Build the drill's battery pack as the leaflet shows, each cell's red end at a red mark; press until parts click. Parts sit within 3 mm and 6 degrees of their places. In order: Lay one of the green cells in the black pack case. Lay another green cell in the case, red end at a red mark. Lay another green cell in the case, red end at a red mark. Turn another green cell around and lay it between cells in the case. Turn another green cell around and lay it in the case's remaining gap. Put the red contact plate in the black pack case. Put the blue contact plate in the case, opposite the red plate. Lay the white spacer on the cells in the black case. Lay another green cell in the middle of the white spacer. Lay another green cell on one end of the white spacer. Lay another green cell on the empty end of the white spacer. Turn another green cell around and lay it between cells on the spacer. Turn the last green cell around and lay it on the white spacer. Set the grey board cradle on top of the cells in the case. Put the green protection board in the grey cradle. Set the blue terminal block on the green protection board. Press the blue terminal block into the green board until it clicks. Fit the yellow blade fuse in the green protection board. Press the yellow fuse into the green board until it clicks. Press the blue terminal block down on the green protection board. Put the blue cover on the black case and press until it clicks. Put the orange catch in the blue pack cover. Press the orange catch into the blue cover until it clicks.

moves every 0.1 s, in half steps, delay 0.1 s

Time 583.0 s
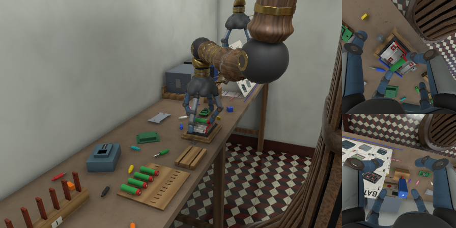C523 R583561595500600500413500451121t500430679i570500679m500570679r430500679e678453578 L527612499500600500589500454059t500540679i616500677m500461679r384500677e551534398

Lt500501500m500498500
Lt500501500m500498500
Lt500502499m500497500
Lt500504499m499495500
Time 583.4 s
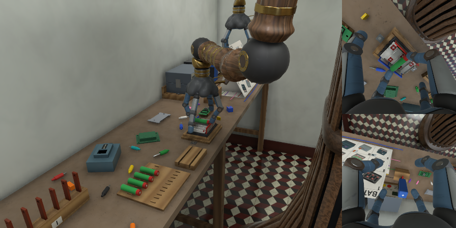C523 R583561595500600500413500451121t500430679i570500679m500570679r430500679e678453578 L527612499499600500589501454063t500542679i616500677m500460679r384500677e552534398

Lt500502500m499494501
Li509500496m500495500r491500496
L501498498i519500490m500498500r483500490
Li523500486m501500500r483500490
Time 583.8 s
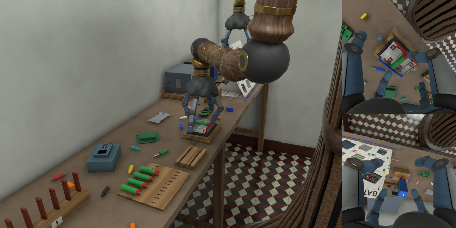C523 R583561595500600500413500451121t500430679i570500679m500570679r430500679e678453578 L527612499500600500589500454070t500545679i616500677m499455679r384500677e552534398

Li519500487r486500490
Lr486500489
Li507500494r488500491
Li504500496r491500493
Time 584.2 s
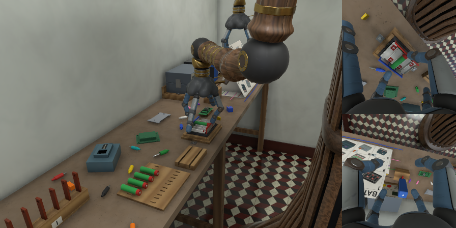C523 R583561595500600500413500451121t500430679i570500679m500570679r430500679e678453578 L527612499500600500589500454071t500545679i641500662m500455679r363500665e551534398

Li503500497
Li505500496
hold
L501498496i504500496
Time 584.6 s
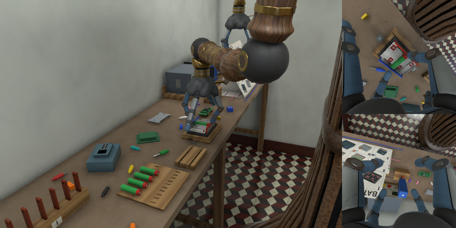C523 R583561595500600500413500451121t500430679i570500679m500570679r430500679e678453578 L527612499500600500589500454070t500545679i643500661m500455679r355500658e551534398

Li501500499
hold
hold
L496482492
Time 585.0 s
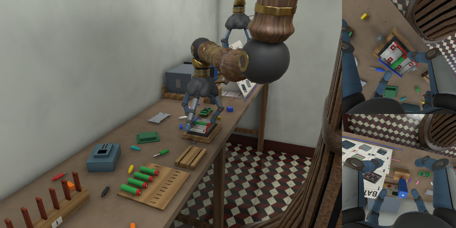C523 R583561595500600500413500451121t500430679i570500679m500570679r430500679e678453578 L527612499500600500589500454070t500545679i646500657m500455679r354500658e552534397

L490466481
L470468455
L452476429
L444484417
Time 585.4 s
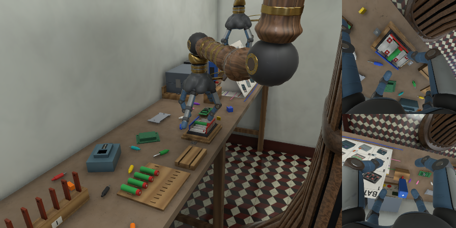C523 R583561595500600500413500451121t500430679i570500679m500570679r430500679e678453578 L522606493500600501589501454070t500545679i646500657m500455679r354500658e555534394

L441492415
L441496415
L441498415
L440498416
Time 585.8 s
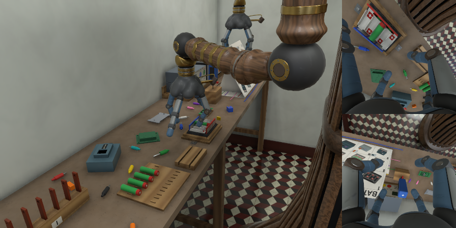C523 R583561595500600500413500451121t500430679i570500679m500570679r430500679e678453578 L510604475500600501589500454070t500545679i646500657m500455679r354500658e565535386

L441500415
L441502415e521498494
L442504416e517498498
L442504416
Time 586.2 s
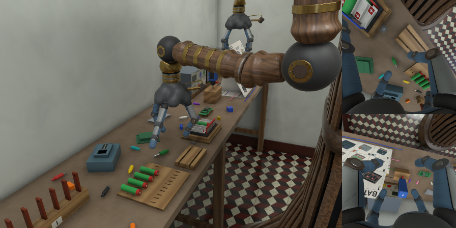C523 R583561595500600500413500451121t500430679i570500679m500570679r430500679e678453578 L496605456500600501589500454070t500545679i646500657m500455679r354500658e571534383

L444508417
L446510421
L449514424
L457518436
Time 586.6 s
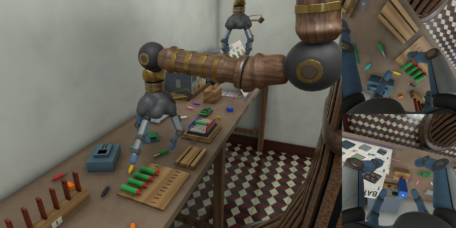C523 R583561595500600500413500451121t500430679i570500679m500570679r430500679e678453578 L484607439500600501589500454070t500545679i646500657m500455679r354500658e572534382

L467518452
L478518467
L488518477
L493514486
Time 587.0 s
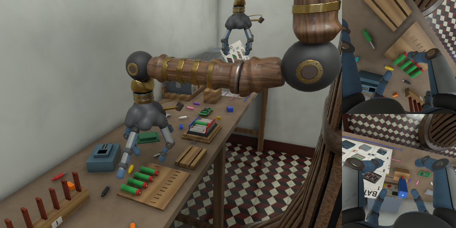C523 R583561595500600500413500451121t500430679i570500679m500570679r430500679e678453578 L478610430500600501589500454070t500545679i646500657m500455679r354500658e570534382

L498510493
L500506497
L500502497
hold
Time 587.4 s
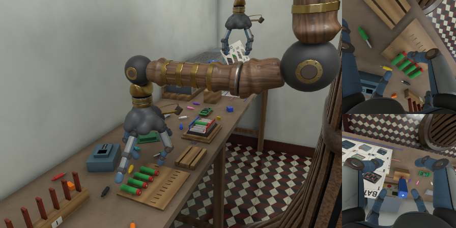C523 R583561595500600500413500451121t500430679i570500679m500570679r430500679e678453578 L477613428500600500589500454070t500545679i646500657m500455679r354500658e570534382

hold
L501510498
L503520497
L503528497
L501530498
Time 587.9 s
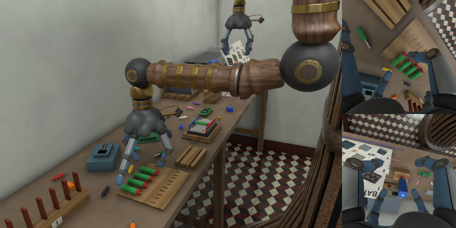C523 R583561595500600500413500451121t500430679i570500679m500570679r430500679e678453578 L477615428500600500589500454070t500545679i646500657m500455679r354500658e570534383

L501524498500500500500
L500518497
L500512497
L501508498
